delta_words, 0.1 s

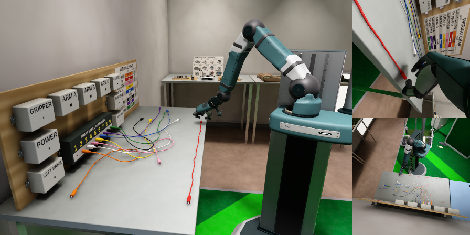R 157 461 1399, 8 84 54, -97 -7 24, 15, tips 17 26 106, 17 68 107, 6 43 74. Base. Camera 491, 0 31 95, 100 1 0

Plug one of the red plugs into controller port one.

R down 3 tipaway 0 open 1t500500500i500500501m500500500 B500500500
